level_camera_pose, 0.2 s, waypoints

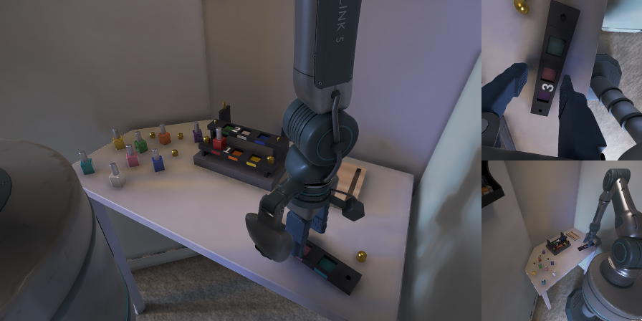R 99 435 327, 0 100 0, -69 0 -72, 57. Camera 475, -1 59 81, 100 1 0
R525609332500600500431500428057

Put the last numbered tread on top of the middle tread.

R525614332500600500431500428057
